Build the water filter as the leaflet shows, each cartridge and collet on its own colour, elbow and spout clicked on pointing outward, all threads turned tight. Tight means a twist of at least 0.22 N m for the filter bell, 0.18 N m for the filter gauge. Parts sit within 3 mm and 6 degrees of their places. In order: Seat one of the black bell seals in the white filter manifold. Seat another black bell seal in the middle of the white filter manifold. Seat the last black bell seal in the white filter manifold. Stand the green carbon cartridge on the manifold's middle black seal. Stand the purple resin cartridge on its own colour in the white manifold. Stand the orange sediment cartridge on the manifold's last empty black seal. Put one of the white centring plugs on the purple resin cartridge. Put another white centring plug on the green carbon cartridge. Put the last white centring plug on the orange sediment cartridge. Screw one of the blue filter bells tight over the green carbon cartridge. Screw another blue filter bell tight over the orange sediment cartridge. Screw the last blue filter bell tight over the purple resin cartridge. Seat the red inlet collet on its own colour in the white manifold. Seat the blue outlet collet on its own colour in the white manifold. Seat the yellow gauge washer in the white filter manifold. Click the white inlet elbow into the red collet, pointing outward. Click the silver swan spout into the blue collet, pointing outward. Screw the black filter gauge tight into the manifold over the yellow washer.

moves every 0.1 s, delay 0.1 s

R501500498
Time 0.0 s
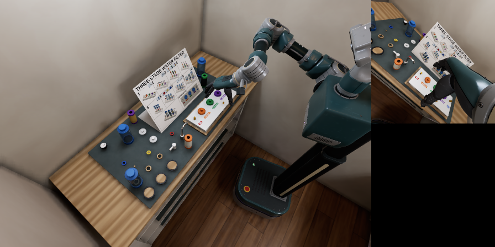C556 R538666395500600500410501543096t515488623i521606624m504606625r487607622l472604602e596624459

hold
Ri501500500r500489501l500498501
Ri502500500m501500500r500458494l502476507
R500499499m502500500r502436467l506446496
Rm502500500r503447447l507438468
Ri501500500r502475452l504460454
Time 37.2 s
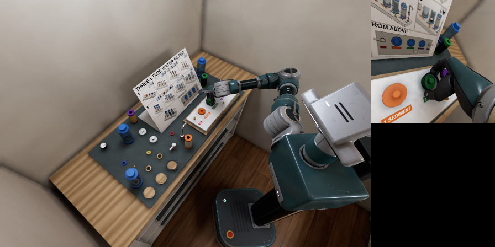C556 R538723444500600500486500599053t514511624i524578625m506579625r490542557l478541552e624663423

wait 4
R499499499
hold
hold
hold
R497500498499500498500
R495500498499500496500
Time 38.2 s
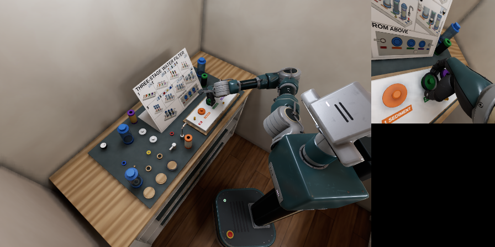C556 R538723444500600500486500599053t514511624i524578625m506579625r490543557l478541552e624663423

R495502498499500496500
R498503499
R500502499500500499500
R500500499
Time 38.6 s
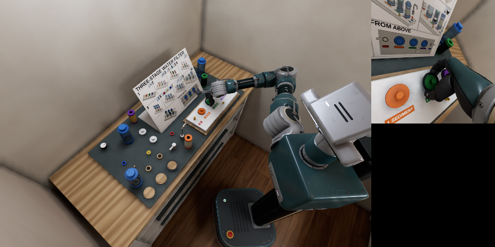C556 R537724444504600498486502599053t514511624i524578625m506579625r490543557l478541552e620662425

Rt501508500i499497500
hold
hold
Rt500504500i500498500m500498500
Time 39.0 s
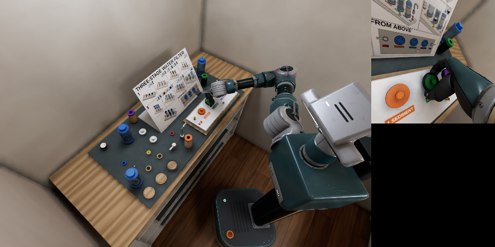C556 R537724444505600499486502599053t514511624i523578625m506579625r490543557l478541552e620662425

Rt499500500i501500500m500500501
Rt500499500i500501500m500501500
Rt500498500i500502500m500502500
Rt500498500i500503500m500502500
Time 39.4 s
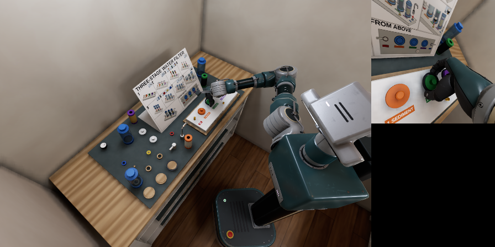C556 R537724444505600499486502599055t514509624i524579625m506580626r490543557l478541552e620662425

Rm500502500
Ri500503500m500503500r500500501l500500501
Rt500501500r500500503l500499504
R502496499500500501500t501502500r500500504l500499503
R504490498501500504500i500501500r500500504
R505488497502500505500r500497504l500500502
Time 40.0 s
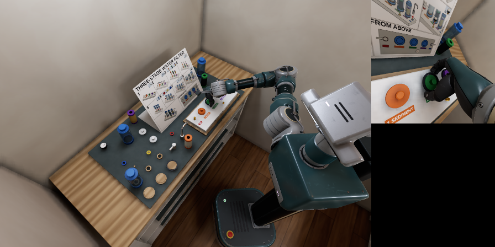C556 R537724444504600498486502599060t514508624i524583625m506584626r490542560l478540555e620662425

Rr500498504
Rt500505500i500495500m500495500r500498504l501499504
hold
Rt500505500i500495500m500495500
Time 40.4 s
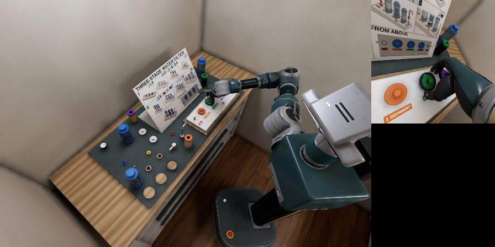C556 R538721443500600500486500599058t515510624i524583625m506583626r490540565l478540557e624662423

Rt500504500i500495500m500494499
Rt500504500
Rt500504500
hold
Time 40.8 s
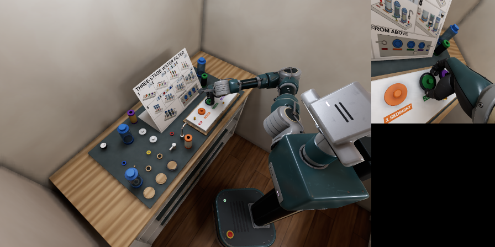C556 R538721443500600500486500599045t515516624i524576625m506576625r490540566l479539559e624662423

hold
Rt500502500i500498500m500499500
Rt500507499i500496500m500497500r500501498l500500498
Rt500501500i500499500m500500501r500501500l500500501
Rt500499500i500501500l500500501
Rm500502500r500500501l500500501
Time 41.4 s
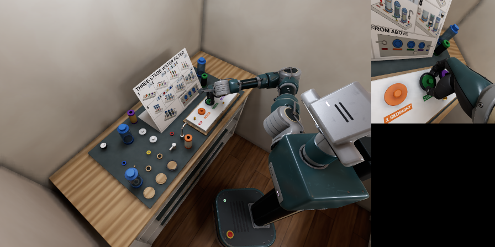C556 R538721443500600500486500599036t515522624i524573625m506574625r490541565l479539559e624662423

hold
Rt500499500
R500501499
R499504499
R499507498
R499509497
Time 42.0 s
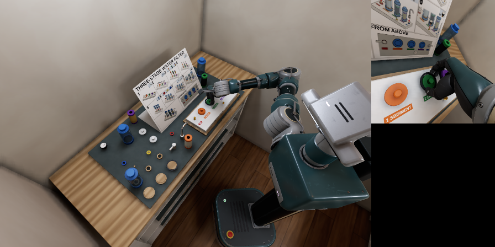C556 R538722443500600500486500599040t515519624i524574625m506575625r490541566l479539560e624662424

R500510497
R500512497499500500500e500503500
R500513498m501499501e501506499
R500512498e499503500
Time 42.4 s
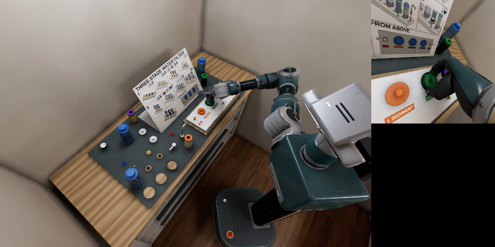C556 R538724443500600500486499599041t514519624i524575625m506576624r490541566l479539560e623662424

R500512498e500502500
Rt501503500i500498500e499499501
Rt501508499i499496499m500498501r500500498l500500498
Rt502513498i499494499m500496500r500500497l501500497
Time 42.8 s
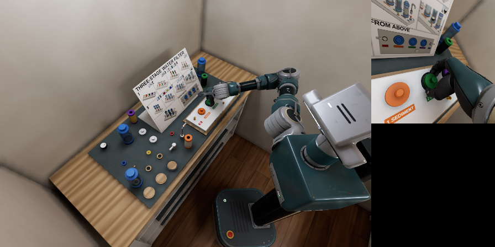C556 R538725443499600502486498599042t514518624i524575625m506575623r490540566l479539560e623663424

hold
Rm500496501r500500497l501501497
Rr500500497
R501508498
R501501498r500500497l500500498
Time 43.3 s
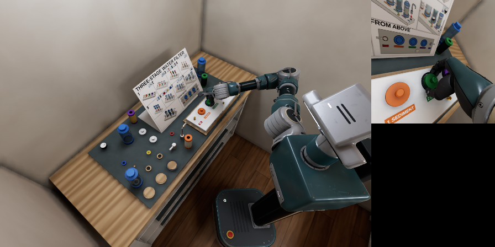C556 R537725443499600501486499599041t514519624i523575625m506575623r490540562l479540556e623663424

R500490497t502509499i500496500m500497501
R498471495t500503500i500498500m500499500r499500500l501500500e503500499
R494454491500498500500t499499500i500501500m500500499r500500502l500500501
R484456480500493500500t499489501i500507500m500506500r500500503l500500502
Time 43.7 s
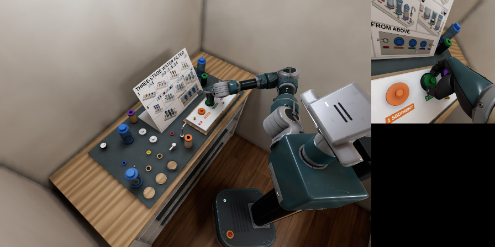C556 R537721443500600500486500599034t515524624i523573625m506574624r490540559l479540554e623662424

R472468469500489500500t500485500i500512500m500512501r500501503l500499502
R463481462500487500500t501487500i500511500m500512501r500501503l500499503e466494514
R460488459500486500500i500508500m500508501r500500502
R459491457500485500500r500500502
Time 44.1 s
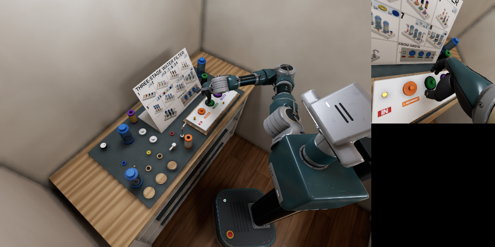C556 R528707432500600500474500597058t514510624i524584625m506584625r490541563l479539557e615660427

R460492456500484500500l500500502
R462492455500484500500r500500502
R464492453500485500500
R467491452500485500500
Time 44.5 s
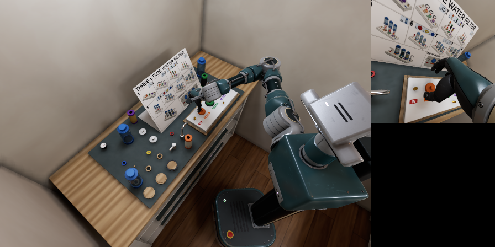C556 R512704415500600500454500589065t515507624i524587625m506587625r490541565l478539559e597654432

R469491450500485500500m501500500
R472491449499484501500
R475491447499484501500
R478491446500485500500e454481490
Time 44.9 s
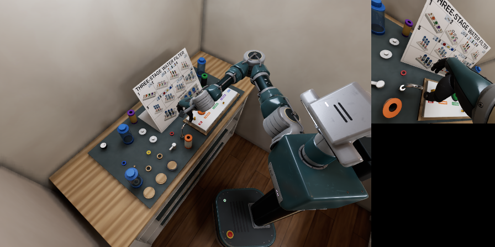C556 R499701396500600500437500577065t515507624i524587625m506587625r490541566l478539559e576646432

R480491445500485500500e454480487
R483491444500485500500e456479484
R486492444499485500500e458481480
R487494443500485500500
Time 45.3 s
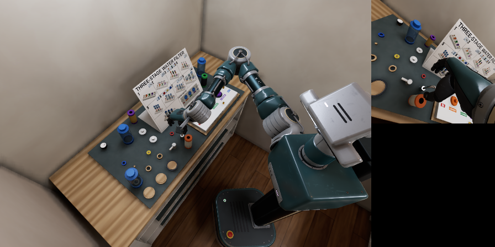C556 R490697374500600500422500562065t515507624i524587625m507587625r490541566l478539559e557638426

R487498444500485501500
R488511447500486501500
R490525455499488500500
R493541469499492500500e472512480
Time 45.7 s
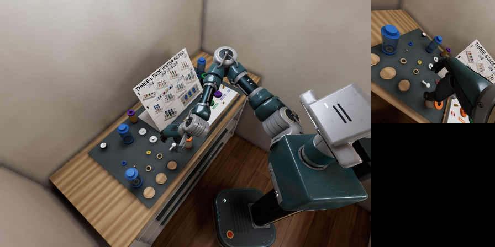C556 R485697352500600500411500545065t515507624i524587625m507587625r490541566l478539559e539633416

R496551483500495500500e479519485
R499553493e486523492
R501548498e490524493
R501535500e494517496
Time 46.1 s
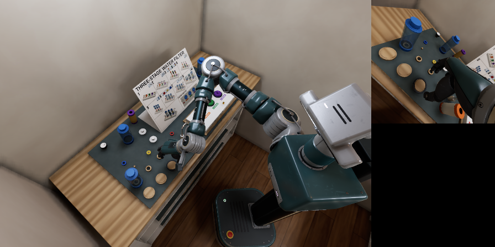C556 R483716343500600500407500537065t515507624i524587625m507587625r490541566l478539559e529639408

R501522499e497510499
R501510499
hold
hold
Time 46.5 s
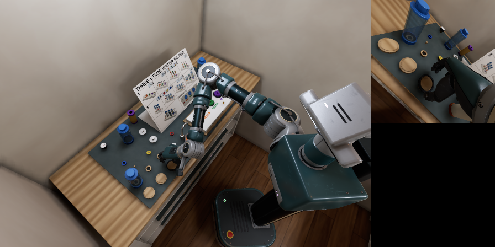C556 R483726344500600500407500537065t515507624i524587625m507587625r490541566l478539559e527644407

hold
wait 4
R502499499
hold
hold
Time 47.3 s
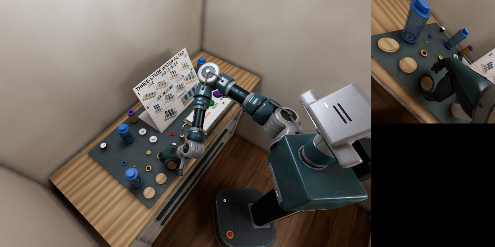C556 R483727344500600500407500538065t515507624i524587625m507587625r490541566l478539559e527644407

hold
R501504499
R502509499
R502515499
R502517499
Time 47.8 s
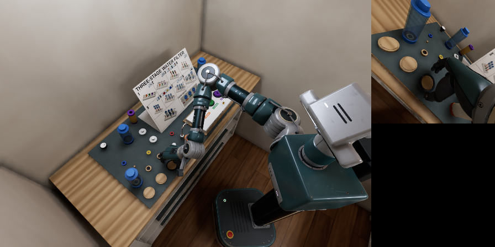C556 R483728344500600500407500538065t515507624i524587625m507587625r490541566l478539559e527645407

R501515499
R501510499
hold
hold
